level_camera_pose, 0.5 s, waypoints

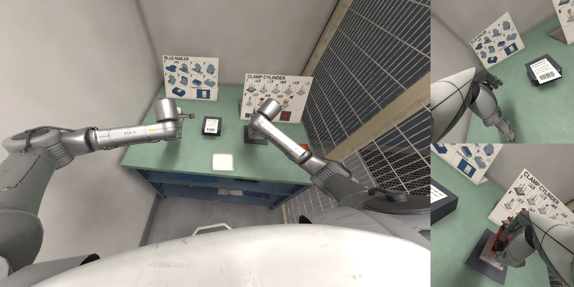R 227 614 571, 2 100 -1, 11 1 99, 15, tips 15 29 134, 17 72 135, 7 47 73, -11 44 65. L -173 547 494, 0 100 0, 16 0 -99, 104, tips 9 10 133, 25 -112 135, 6 -113 135, -11 -113 131. Base. Camera 755, 0 82 58, 100 0 0
R557653393502600499511501599015t500500500i500500500m500500500r500500500 L457637373500600500516500401104t500500500i500500500m500500500r500500500 B500500500

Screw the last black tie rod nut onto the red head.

R557653393500600500421500561010t500503500i500496500m499500507r500499506 L457637374500600500516500401104
